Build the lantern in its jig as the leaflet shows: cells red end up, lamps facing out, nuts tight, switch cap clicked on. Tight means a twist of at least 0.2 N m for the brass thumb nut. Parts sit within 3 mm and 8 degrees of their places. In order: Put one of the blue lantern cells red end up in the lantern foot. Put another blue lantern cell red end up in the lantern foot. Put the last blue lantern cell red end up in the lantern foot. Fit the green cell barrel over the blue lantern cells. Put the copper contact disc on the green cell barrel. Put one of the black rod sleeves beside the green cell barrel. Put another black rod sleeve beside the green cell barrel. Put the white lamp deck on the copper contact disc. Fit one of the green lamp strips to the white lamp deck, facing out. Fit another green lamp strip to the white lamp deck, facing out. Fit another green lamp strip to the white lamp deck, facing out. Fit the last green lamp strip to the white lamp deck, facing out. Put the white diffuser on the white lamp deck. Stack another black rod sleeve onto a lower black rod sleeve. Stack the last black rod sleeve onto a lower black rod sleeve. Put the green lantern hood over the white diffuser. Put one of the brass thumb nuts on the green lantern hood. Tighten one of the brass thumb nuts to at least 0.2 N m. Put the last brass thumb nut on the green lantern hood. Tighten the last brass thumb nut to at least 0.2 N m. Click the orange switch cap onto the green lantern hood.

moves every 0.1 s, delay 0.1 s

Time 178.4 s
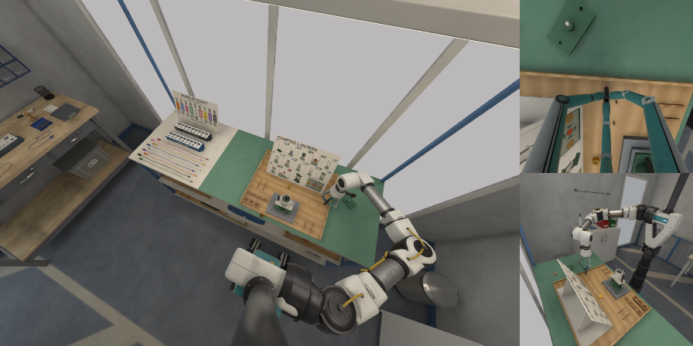C562 R601765343500600500423500437010t500489700i510507700m490506700e628672260

Rt500508496i490493495m511494495
Rt500508497m510494496
R498498499
R498492499
R498484499
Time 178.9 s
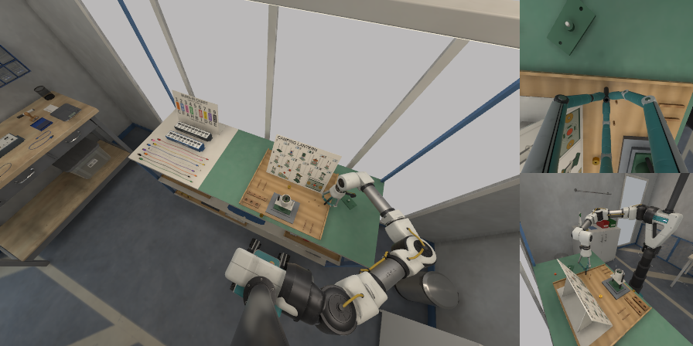C562 R601765343500600500423500437008t500490699i509506699m491505699e628672260

R496472499500497500500
R492463498500493500500
R481454497500487500500
R470450495500483500500
R460448494500479500500e500477507
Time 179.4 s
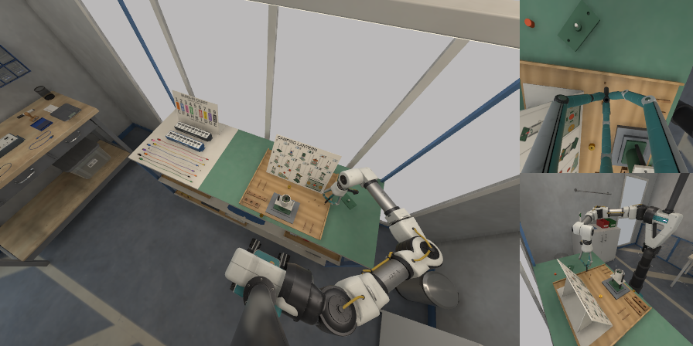C562 R596750342500600501431501428008t500490699i509506699m491505699e629666260

R455450492499478500500
R452452491499478500500
R451454491499478500500
R450456491499478500500
R448457491499477500500
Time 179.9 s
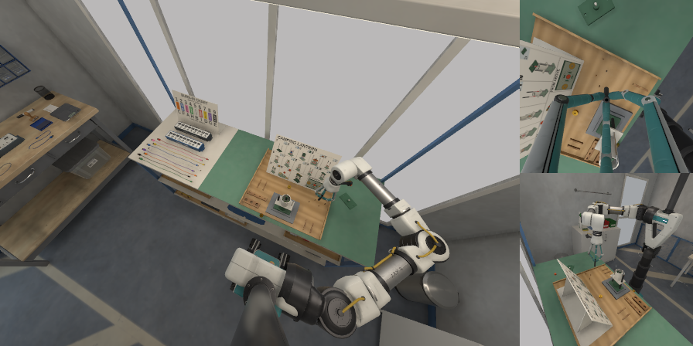C562 R577730339500600501457501410008t500490699i509506699m491505699e628657266

R447459491500478500500
R445460491500478500500
R444462490500478500500
R444465490499478500500
R447471490499480501500
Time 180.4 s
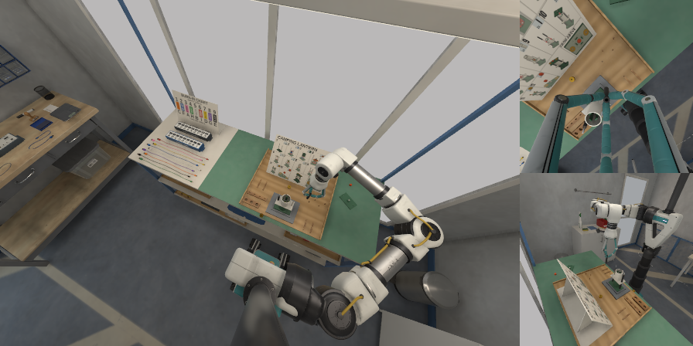C562 R555714335500600501488501401008t500490699i509506699m491505699e621650277

R452480491499482501500
R463492493500486501500
R474502495500490500500
R485508497500494500500
R493510498
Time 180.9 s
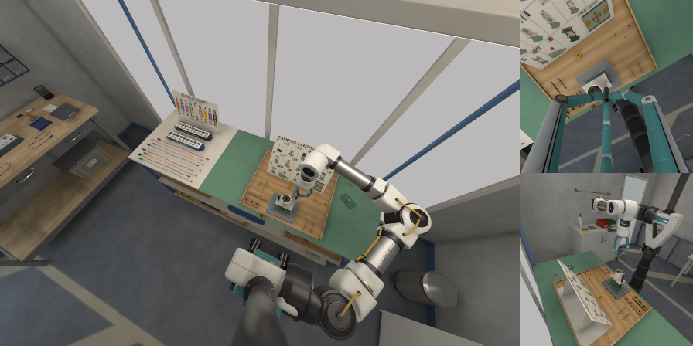C562 R541711333500600500508500400008t500490699i509506699m491505699e615649286

hold
hold
hold
R498500499
hold
hold
